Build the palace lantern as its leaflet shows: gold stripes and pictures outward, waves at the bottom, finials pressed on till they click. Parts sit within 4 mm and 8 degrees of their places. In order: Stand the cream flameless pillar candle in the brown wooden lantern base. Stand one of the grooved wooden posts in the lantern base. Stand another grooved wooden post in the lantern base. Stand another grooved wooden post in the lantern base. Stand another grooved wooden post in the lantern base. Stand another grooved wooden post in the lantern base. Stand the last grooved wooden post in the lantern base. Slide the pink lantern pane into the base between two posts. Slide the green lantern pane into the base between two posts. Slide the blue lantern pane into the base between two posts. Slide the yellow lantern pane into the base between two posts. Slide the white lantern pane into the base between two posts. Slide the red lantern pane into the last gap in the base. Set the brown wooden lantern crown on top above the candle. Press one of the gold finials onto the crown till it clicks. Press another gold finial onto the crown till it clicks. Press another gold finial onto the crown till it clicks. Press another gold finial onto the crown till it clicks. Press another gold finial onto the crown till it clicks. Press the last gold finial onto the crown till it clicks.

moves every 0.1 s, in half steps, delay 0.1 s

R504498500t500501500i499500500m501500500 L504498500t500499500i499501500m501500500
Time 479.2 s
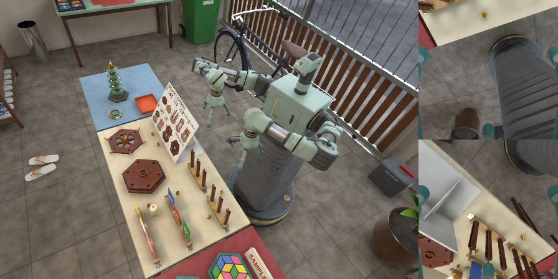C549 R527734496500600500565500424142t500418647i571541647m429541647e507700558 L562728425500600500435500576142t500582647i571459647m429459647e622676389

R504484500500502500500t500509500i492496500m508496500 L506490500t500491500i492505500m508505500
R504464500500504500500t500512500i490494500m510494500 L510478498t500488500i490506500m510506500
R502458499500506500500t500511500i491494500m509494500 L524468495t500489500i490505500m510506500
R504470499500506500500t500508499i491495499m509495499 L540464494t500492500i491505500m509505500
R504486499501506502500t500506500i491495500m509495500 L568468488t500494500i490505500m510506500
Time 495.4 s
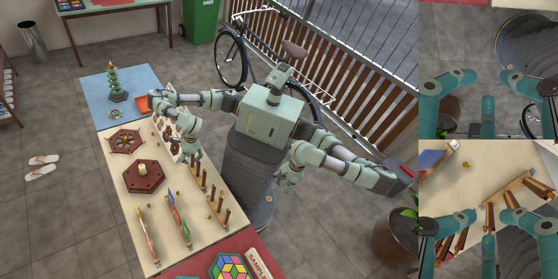C549 R501746428499600500557501582033t500475646i521512647m479512647e456700483 L603733389500600500412500547033t500524647i521488647m479488647e670682369

R584544490501430497500
R554548495501434497500
R530550500499444498500
R513542501499460498500
R505524502
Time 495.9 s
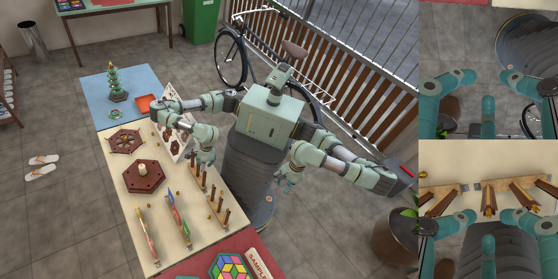C549 R516756426499600500510500599033t500475646i521512647m479512647e461704468 L603733389500600500412500547033t500524647i521488647m479488647e670682369

R501508502500492500500
hold
hold
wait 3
R499498503
hold
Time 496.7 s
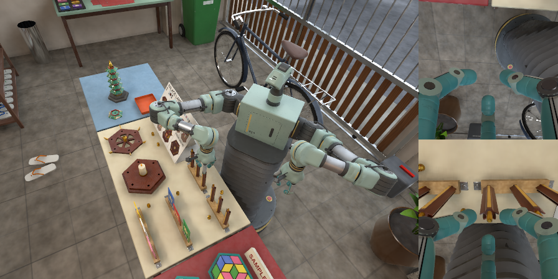C549 R516759426499600500504500600033t500475646i521512647m479512647e461706467 L603733389500600500412500547033t500524647i521488647m479488647e670682370

hold
hold
R500514504
R500530504
R500554504
R499570503t500503501i496498500m504497500
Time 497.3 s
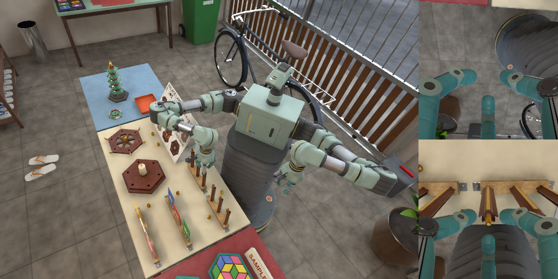C549 R516761427499600500504500600033t500475646i521512647m479512647e460707468 L604733389500600500412500547033t500524647i521488647m479488647e670682370

R501572504t500504501i495497500m505497500
R501560502t500505500
R501536502t500506500i495497500m505497500
Rt500506500i495497500m505497500
Rt500505500i495497500m505497500
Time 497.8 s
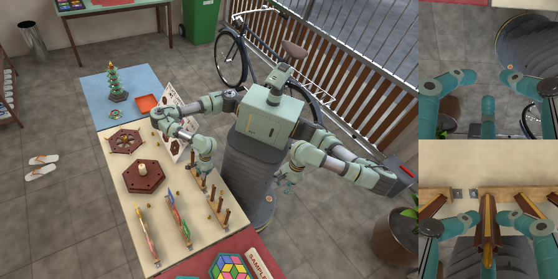C549 R516775427500600500504500600022t500481647i516509647m484509647e460716468 L603733389500600500412500547033t500524647i521488647m479488647e670682370

Rt500506500i495497500m506497500
Rt500506500i495497500m503498500
Rt500506497i492495495m509495495
Rt500515491i480489486m521487485
Rt500523484i470484475m531482474
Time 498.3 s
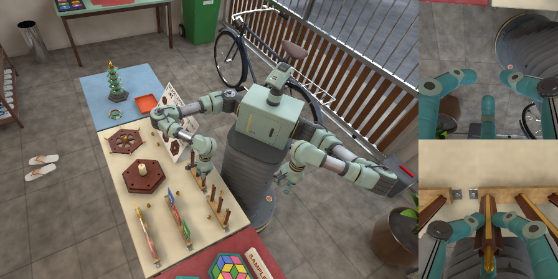C549 R516775427499600500504500600012t500487648i512506648m487508648e460716468 L603733389500600500412500547033t500524647i521488647m479488647e670682370

Rt500525484i469484475m532481473
Rt500523484
Rt500523485i470485476
Rm530482474
hold
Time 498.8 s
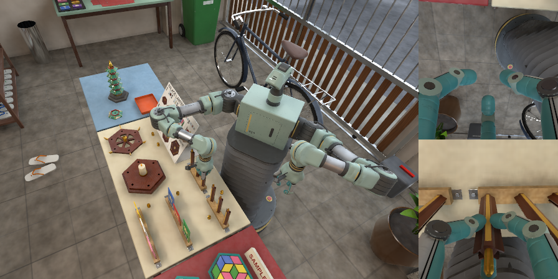C549 R516776427500600500504500600008t500489645i510505646m489507646e460716468 L603733389500600500412500547033t500524647i521488647m479488647e670682370

R501492502
R501466502500502500500
R498436501500504500500
R485414495498508501500
R468410488498510501500
R442414483500512500500i470486476m530481474
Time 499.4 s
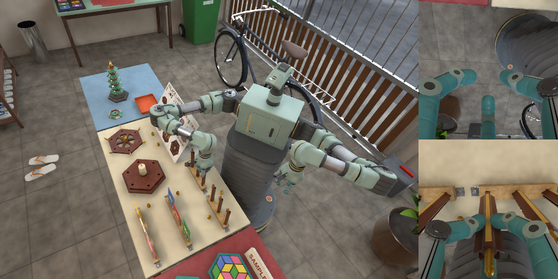C549 R515767426500600500506500600008t500489645i510505646m489507646e460711469 L603733389500600500412500547033t500524647i521488647m479488647e670682370

R420418479500514500500
R402428477500514500500
R392440478500514500500
R385452483500514500500
R381458489500514500500
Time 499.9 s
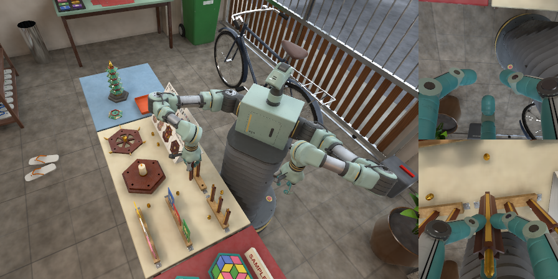C549 R497750421500600500517500599008t500489645i510505646m489507646e457700479 L603733389500600500412500547033t500524647i521488647m479488647e670682370

R379466496500514500500t500522486i469487476
R379472500501514502500
R376478506499514503500
R376482510499512503500
R377490518499514503500
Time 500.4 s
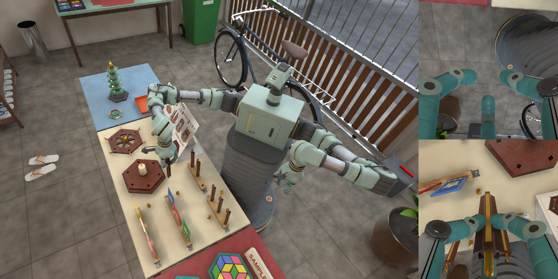C549 R469743420501600500527500596008t500489645i510505646m489507646e456696488 L603733389500600500412500547033t500524647i521488647m479488647e670682370

R379496524501514502500
R379502530500514500500
R380506534500514500500
R384514539499514503500
R386520544499514503500
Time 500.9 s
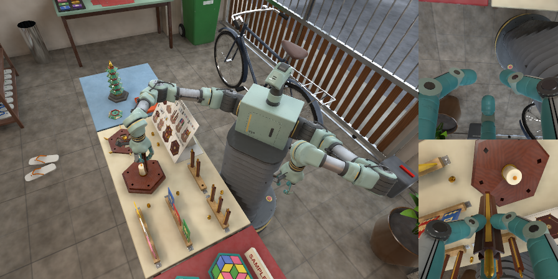C549 R443742425501600500537500593008t500489645i510505646m489507646e455695493 L603733389500600500412500547033t500524647i521488647m479488647e670682370

R393532551499512503500
R403542553501514502500
R423550546501514502500i469488476m531481473
R445554535501514502500
R470554522499512503500
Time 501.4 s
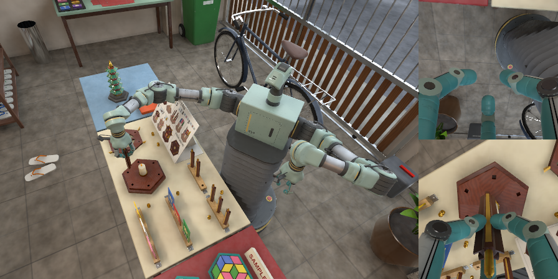C549 R417751436501600500548500588008t500489645i510506646m489507646e455699495 L603733389500600500412500547033t500524647i521488647m479488647e670682370

R486550514499510503500
R498532505
hold
R504500500
hold
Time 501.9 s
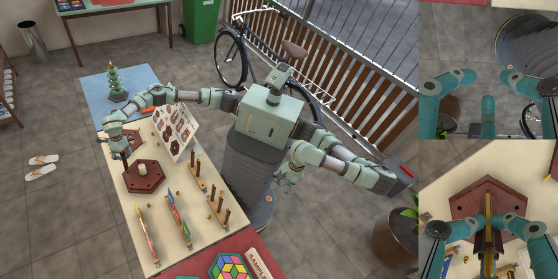C549 R412761439500600499553500585008t500489645i510506646m488506646e454704497 L603733389500600500412500547033t500524647i521488647m479488647e670682370

hold
R503496501
hold
R503498501
R504502500
R507506502
R507508502
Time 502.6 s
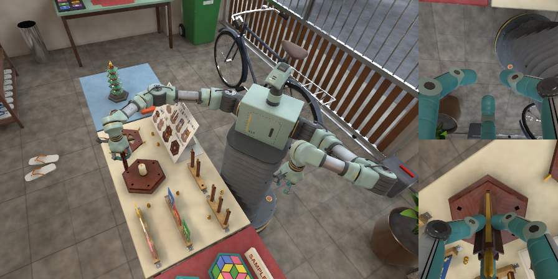C549 R412761439500600499553501585008t500489645i510506646m488506646e454704497 L603733389500600500412500547033t500524647i521488647m479488647e670682370

R507510502
R507510502
R507510502
R505510502
R503510501
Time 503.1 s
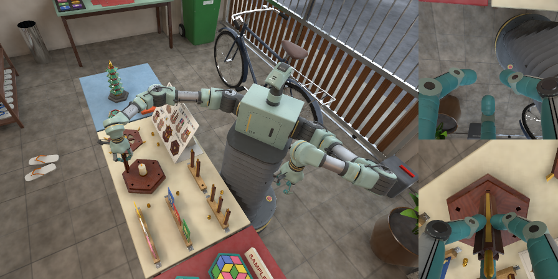C549 R413764439500600499553501585008t500489645i510506646m488506646e454706498 L603733389500600500412500547033t500524647i521488647m479488647e670682370

R503510501t499521487i469489477m532481472
R503508501
R504508500
R503510501
R503510501
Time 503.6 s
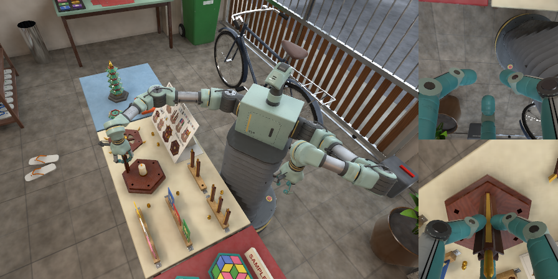C549 R413767439500600499553501585008t500489645i509506646m488506646e454707498 L603733389500600500412500547033t500524647i521488647m479488647e670682370

R503510501
R504508500
hold
hold
hold
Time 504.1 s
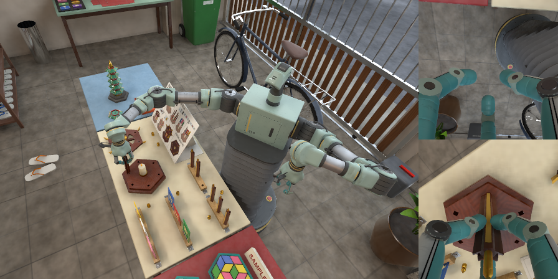C549 R413770439500600499553501585008t500489645i509506645m488506646e454708498 L603733389500600500412500547033t500524647i521488647m479488647e670682370

Rt499518490i475488482m529484477
R503498501t500508496i488496494m513492492
Rt500499500i500501500m499500500
Rt500498500i501501500m499501500
Rt500497500i502502500m498501500
Rt500497500i503502500m498501500
Rt500491500i508505500m493504499
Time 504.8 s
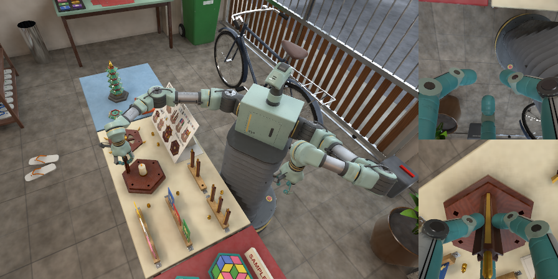C549 R413770439500600499553501585014t500485646i512507646m485508647e454708498 L603733389500600500412500547033t500524647i521488647m479488647e670682369

Ri508504500
Rm495503500
Rm498501500
R505494502t500499501
Ri501500501
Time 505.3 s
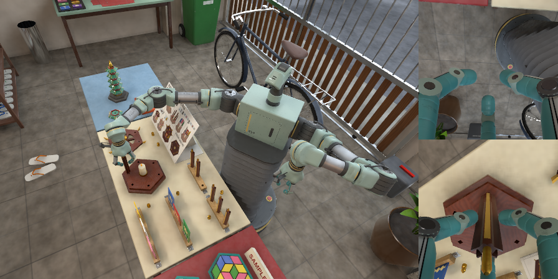C549 R413770439500600499553501585031t500477646i520512646m479511647e454708498 L603733389500600500412500547033t500524647i521488647m479488647e670682370

hold
hold
hold
R504462500
R504428500
R510402498500496500500
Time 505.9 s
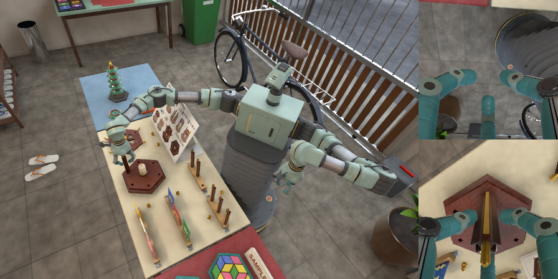C549 R413767439500600499553501585032t500477647i521512647m479511646e454708498 L603733389500600500412500547033t500524647i521488647m479488647e670682370

R520400497500492500500t500499500i501501500m499501500
R543406488502488499500
R566414482502488499500
R591426475502486499500
R607436471500486500500
